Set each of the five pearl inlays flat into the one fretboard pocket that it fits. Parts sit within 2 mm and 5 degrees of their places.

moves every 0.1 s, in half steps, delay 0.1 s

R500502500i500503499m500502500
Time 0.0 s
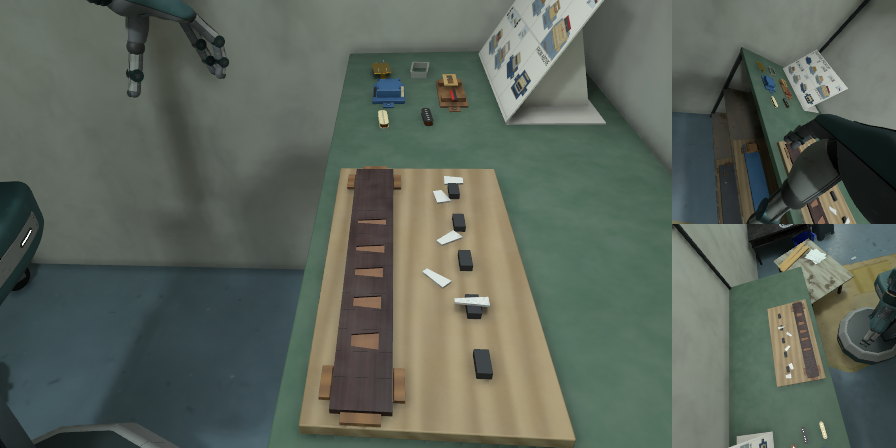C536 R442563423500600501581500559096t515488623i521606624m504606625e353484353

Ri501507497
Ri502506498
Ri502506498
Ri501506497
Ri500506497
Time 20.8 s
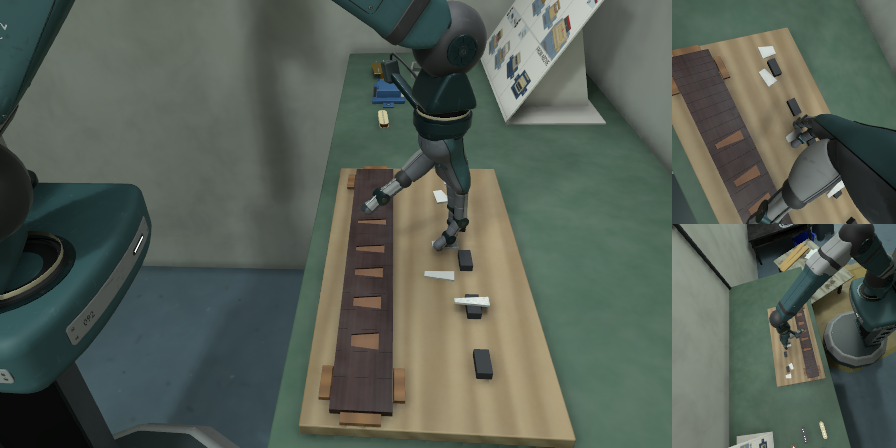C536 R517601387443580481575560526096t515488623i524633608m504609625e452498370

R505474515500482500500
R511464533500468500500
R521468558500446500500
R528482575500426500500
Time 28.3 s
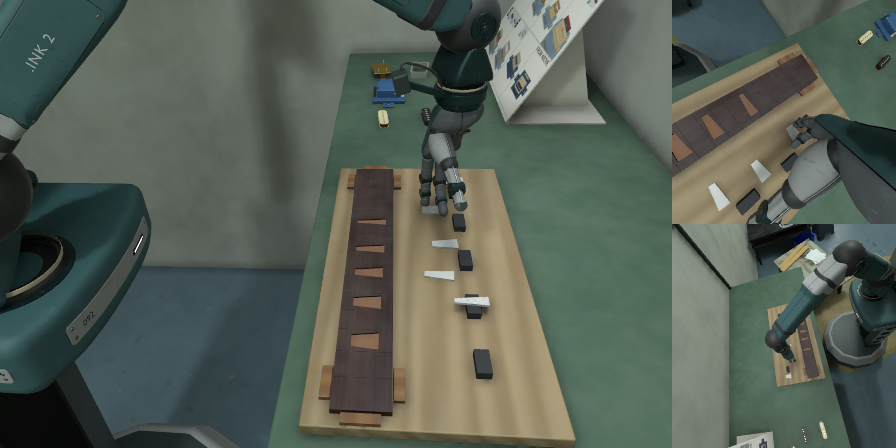C536 R534602398515580442480560577096t515488623i524633608m504608625e460507380

R515504508500468500500
R507504504500484500500
hold
Ri501498502m500502500
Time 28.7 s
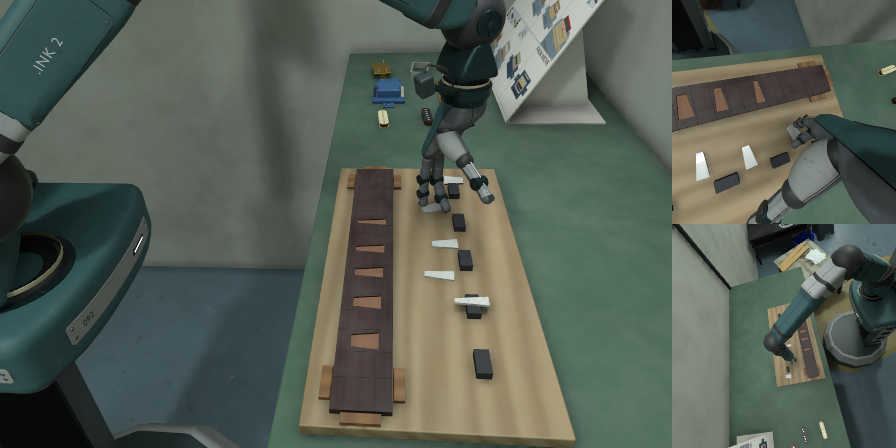C536 R537602400527580446464560571096t515488623i524633608m504608625e461508381

Ri501496504m501501500
R498502499500504500500i501495504m502501499
R490502496500524500500i500496503
R483500493500540500500i499499500
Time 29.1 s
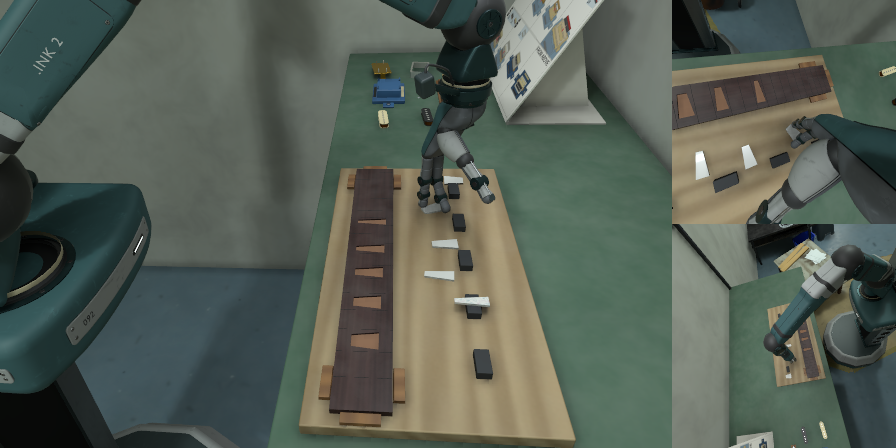C536 R537602400525580445466560572096t515488623i525629611m505608625e460508381

R487494494500532500500i499504497m500501499
R496484502500514500500i499505496m499500500
R509470524500502500500
R519460548500496500500i500501499m499499501
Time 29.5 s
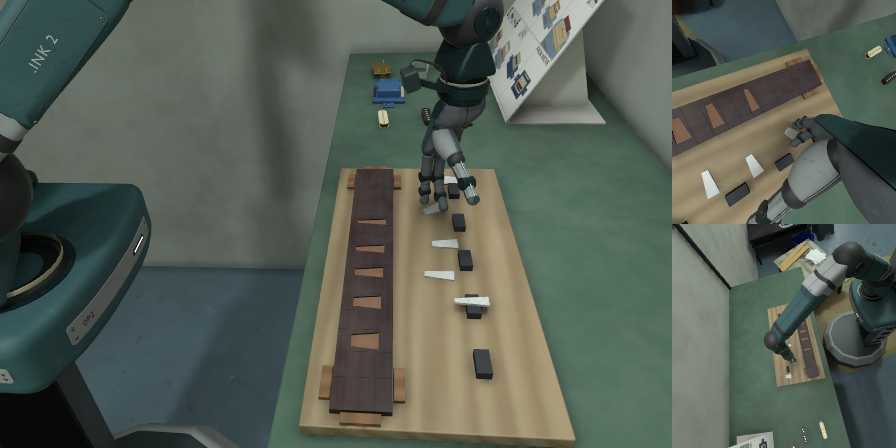C536 R535600400515580442480560577096t515488623i524633608m505609624e459507381

R528472575500494500500
R533492593500494500500
R531518589500496500500
R526532571
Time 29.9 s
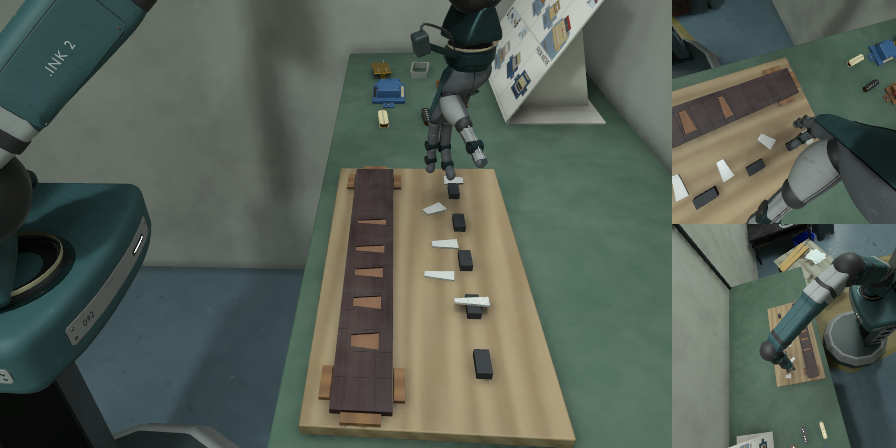C536 R540595415517580442477560576096t515488623i524633608m504608625e464516389

R514532539500498500500
R505524515
hold
R500506500
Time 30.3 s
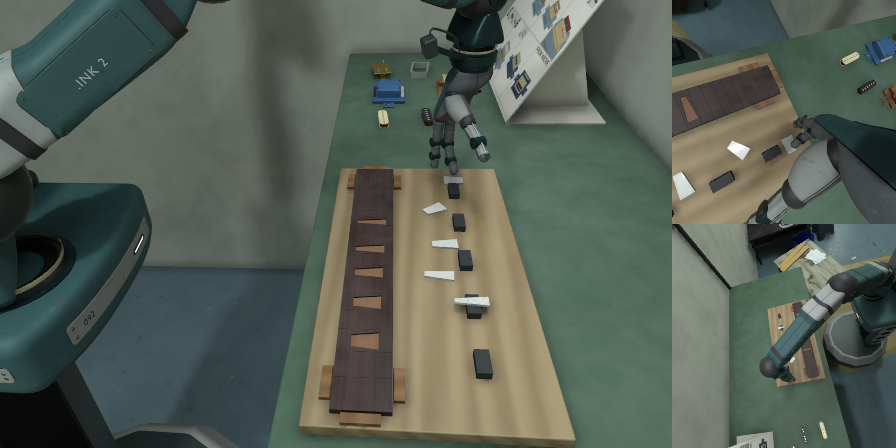C536 R543600423517580442476560576096t515488623i524633608m504608625e467521392

hold
hold
R500508497
R500514497
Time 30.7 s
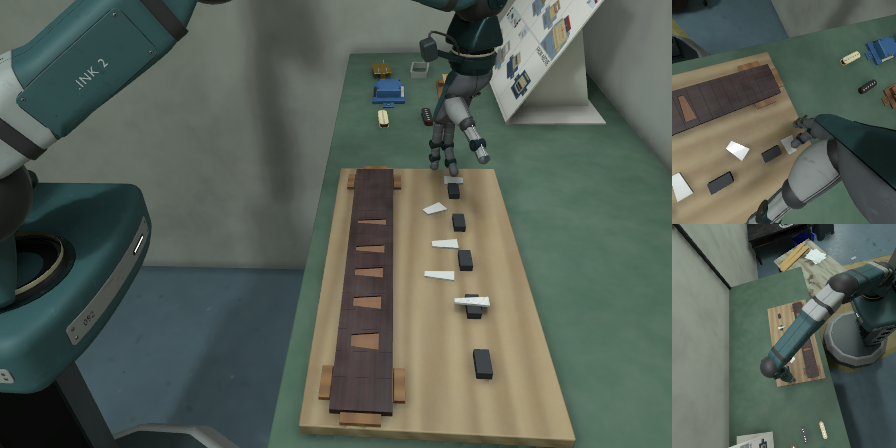C536 R543600423518580442476560576096t515488623i524633608m504608625e467521392

R502512507501498498500
R504506514501496498500
R504498514m500503499
R503490505m500504499
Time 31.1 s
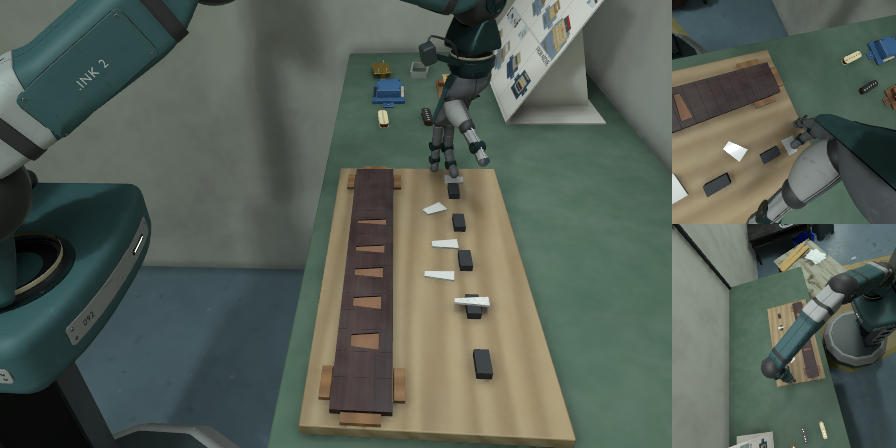C536 R543602424519580443475560576096t515488623i524633608m504606625e467522393

R500490500
Rm500500501
hold
Rm500498500
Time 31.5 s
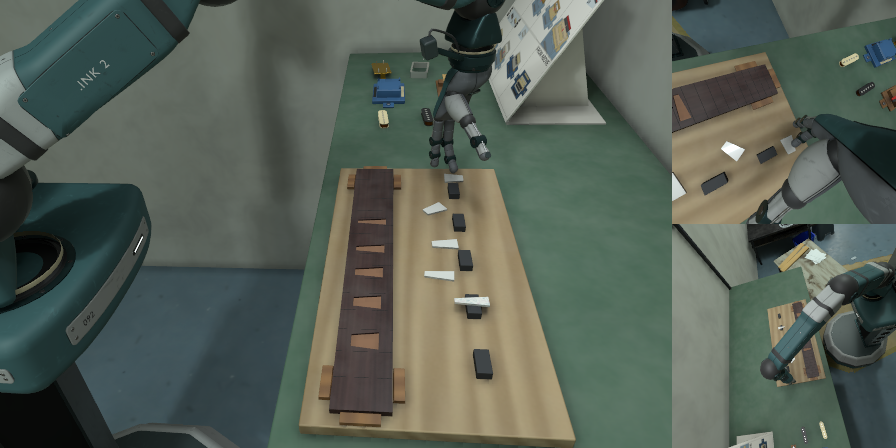C536 R543600425519580443475560576096t515488623i524633608m504609625e467522393

R500500500
R500496500
R498490499500504500500
R492486493500526500500
R484486488500552500500
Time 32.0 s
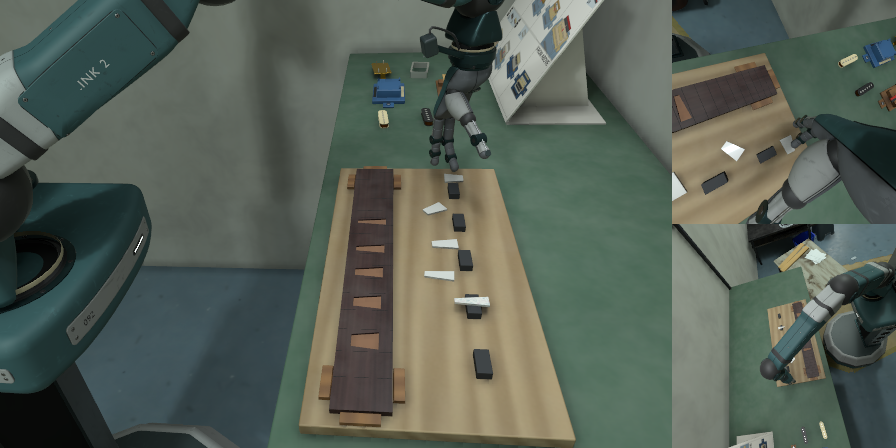C536 R543599425518580443477560577096t515488623i524633608m504608625e467521393

R476490487500572500500
R474494490500580500500
R474500496499584502500
R476504500499584502500
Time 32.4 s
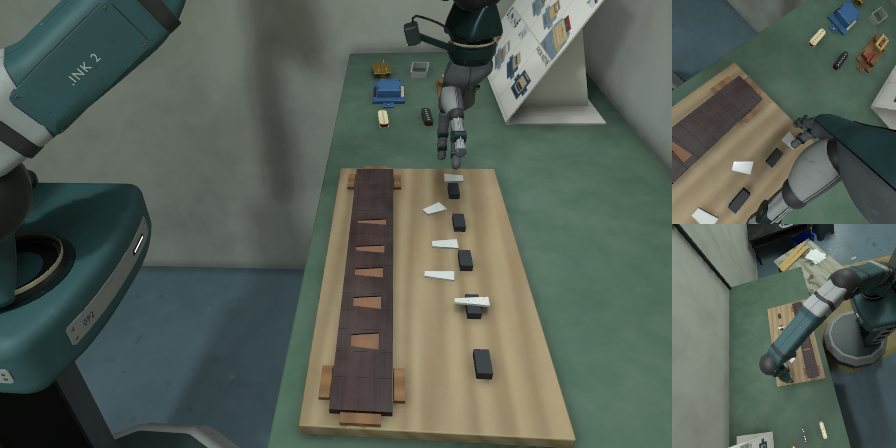C536 R537596422487580441517560578096t515488623i524633608m504608625e465517390

R479512503500576500500
R483518504500562500500
R492520503500538500500
R497518503
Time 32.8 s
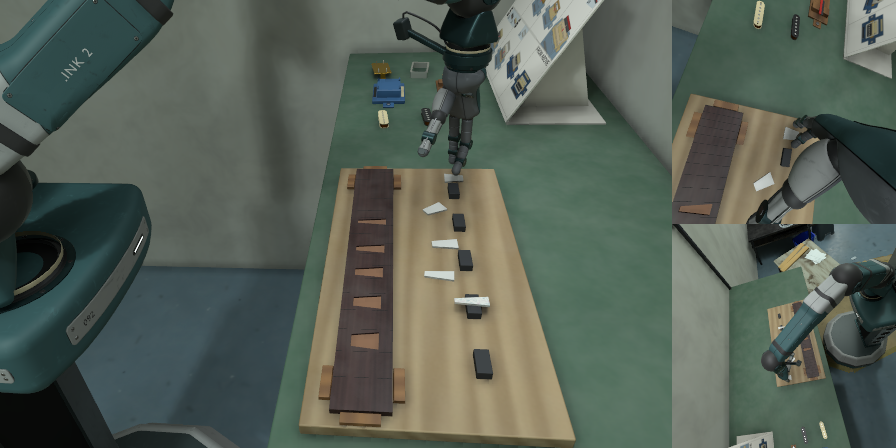C536 R532599423460580454552560560096t515488623i524633608m504608625e464516390

hold
hold
hold
R500510500500498500500
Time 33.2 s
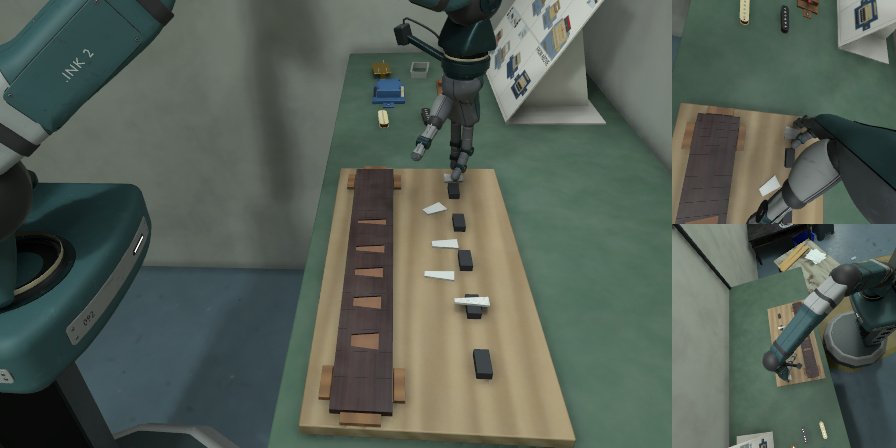C536 R532600424459580455554560559096t515488623i524633608m504608625e464516390

R500516500
R496514502500506500500
R492506506501520498500
R488500514501542498500
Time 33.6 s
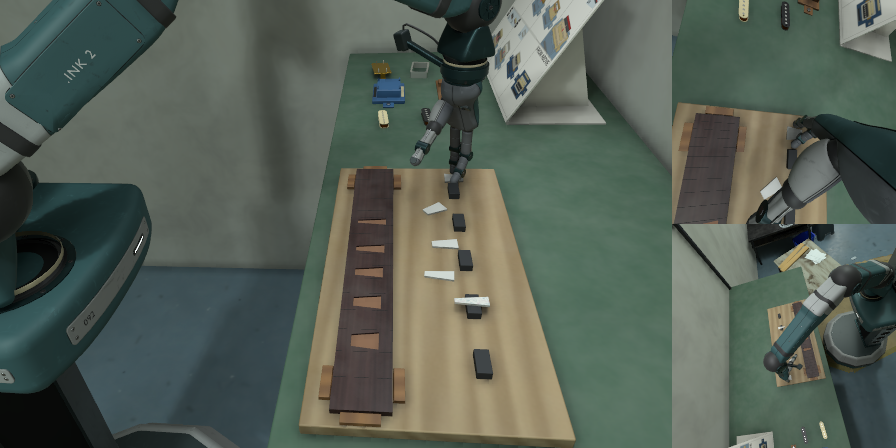C536 R531602424457580458557560556096t515488623i524633608m504608625e464516390

R486500522500564500500
R485502529500576500500
R487502533500582500500
R489502533500584500500
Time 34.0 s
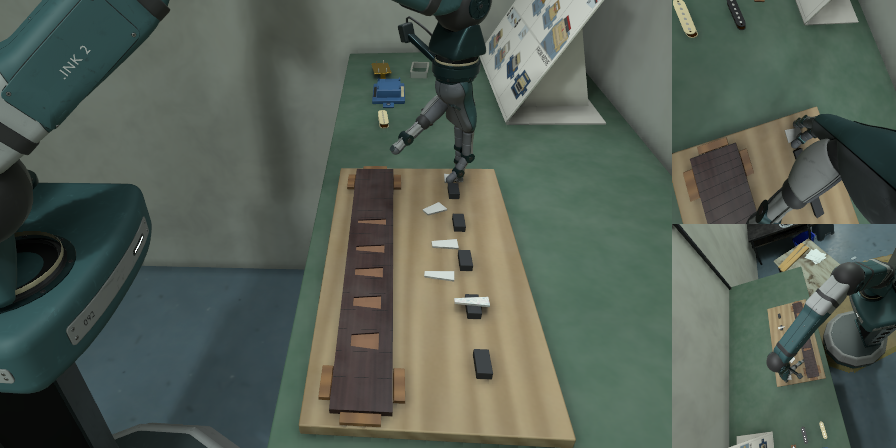C536 R528602431442580484577560522096t515488623i524633608m504608625e462514390

R495502533500584500500
R501502535500584500500
R505502537500584500500
R512502535500584500500
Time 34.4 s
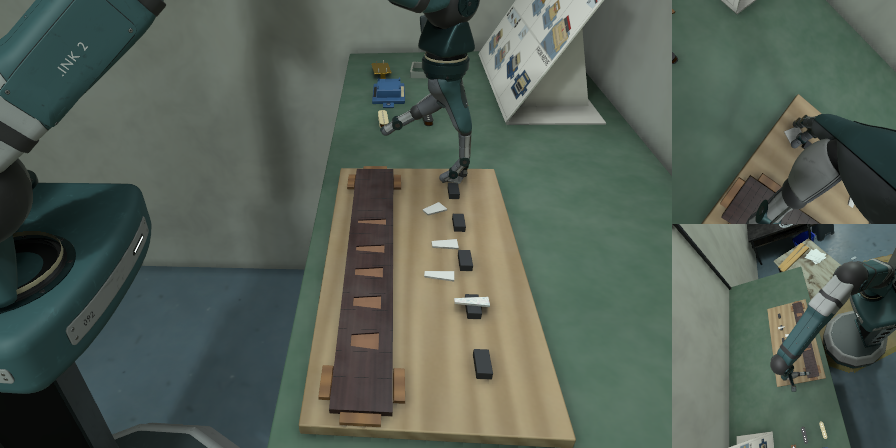C536 R527602439443580519576560475096t515488623i524633608m504608625e461514392

R516502533501586498500
R520502528501584498500
R524502527500584500500
R531502522500584500500
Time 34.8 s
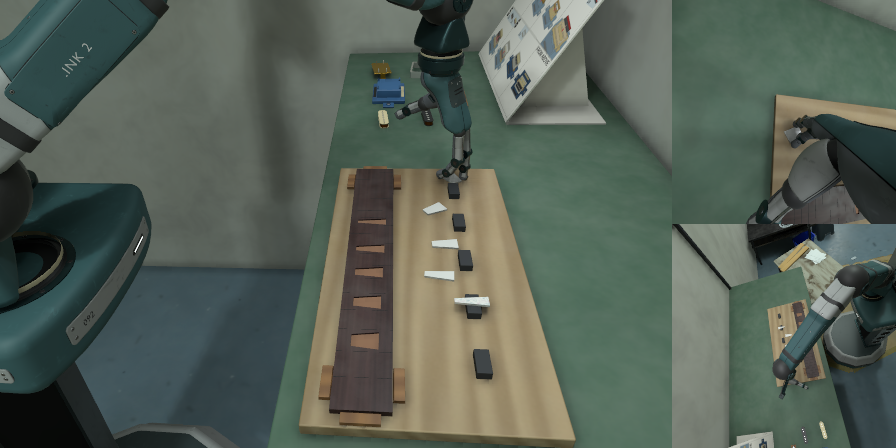C536 R532602447464580548548560436096t515488623i524633608m504608625e462516394

R534504519500586500500
R536502513500586500500
R537502506500584500500
R540502500500584500500
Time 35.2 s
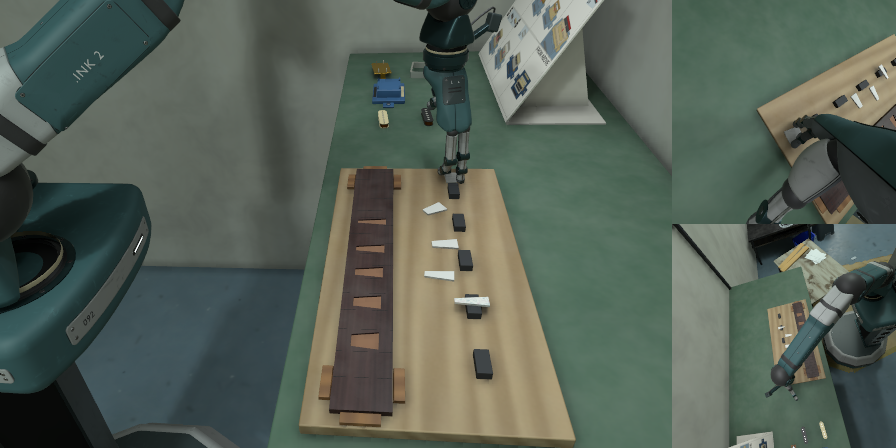C536 R541602450497580560503560420096t515488623i524633608m504608625e464520397

R539502495500584500500
R538502490500580500500
R533502486500572500500
R522502487500556500500
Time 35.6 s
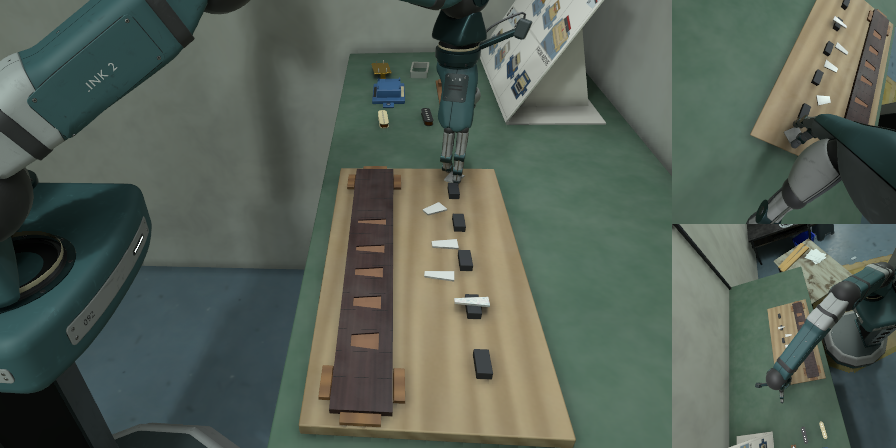C536 R549602449529580552460560430096t515488623i524633608m504608625e467526398

R514502491501536498500
R507502495501518498500
R503502497
R501502498500500500500
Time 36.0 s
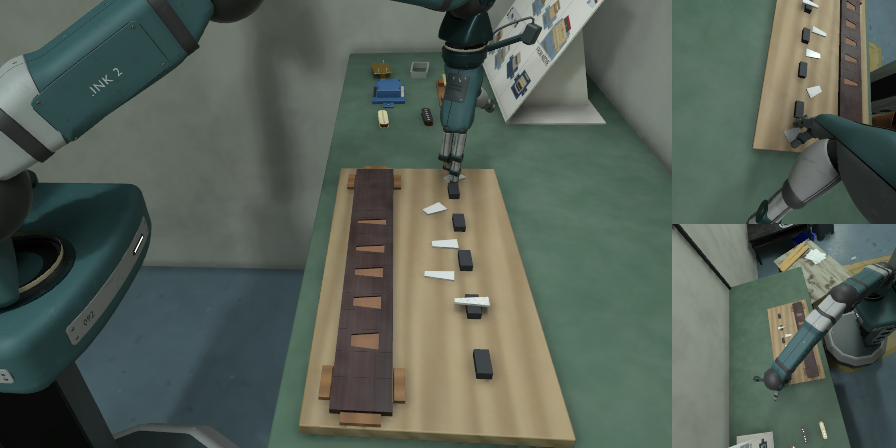C536 R552602447539580546449560439096t515488623i524633608m504608625e468527398

hold
R500502500
hold
hold
R492500506500478500500
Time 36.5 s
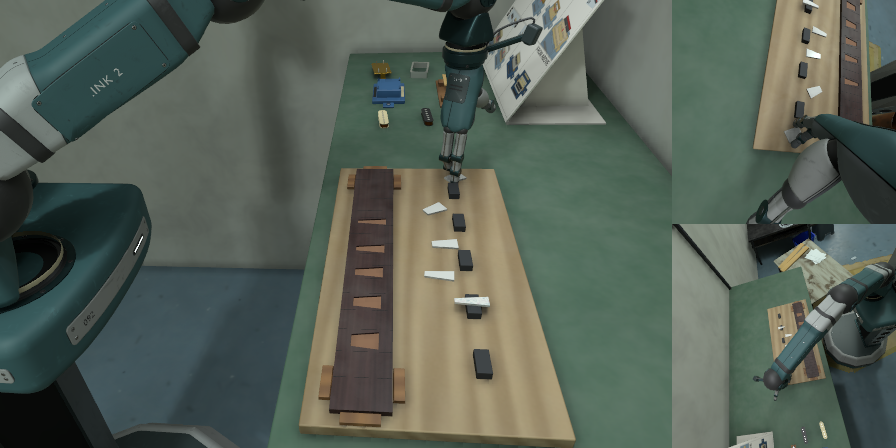C536 R552602447538580547449560438096t515488623i524633608m504608625e468527398

R485498511500458500500
R486486509500464500500
R493474502
R498464499
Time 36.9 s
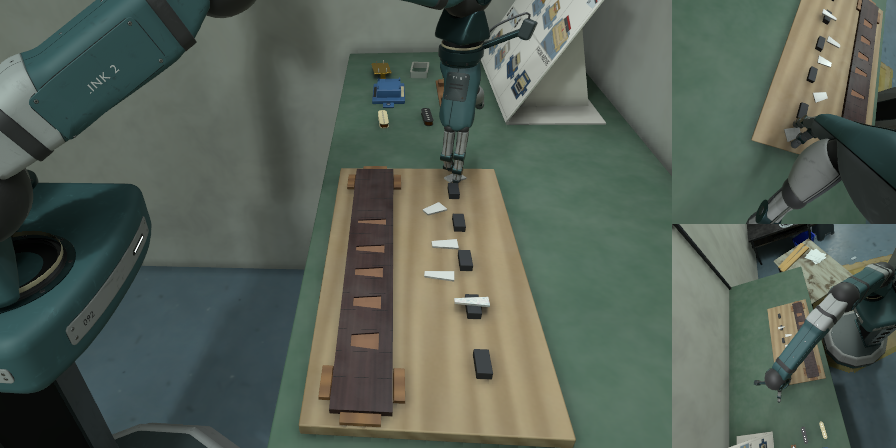C536 R549600449528580553463560429096t515488623i524633608m504608625e467525398

R500466500
R500480500
hold
hold
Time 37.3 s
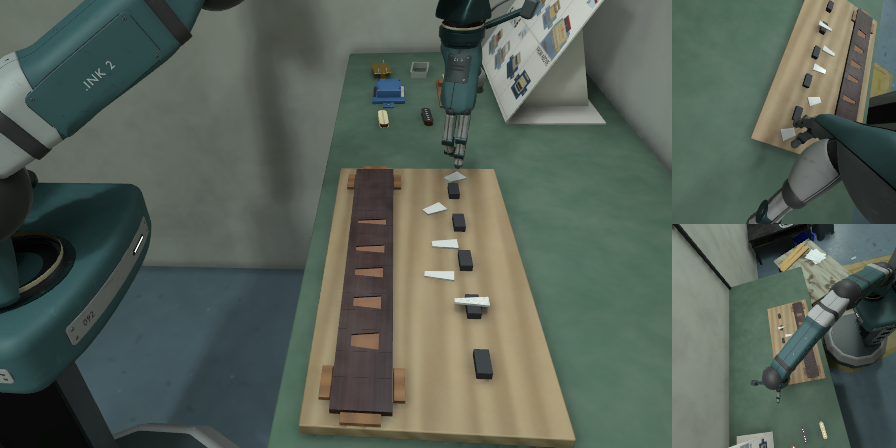C536 R549594449528580553463560429096t515488623i524633608m504608625e466524397

hold
Ri500498501m500499500
Ri497492506m500483500
Ri494483511m500452486
Ri492479512m501442462
Ri494482509m502460454
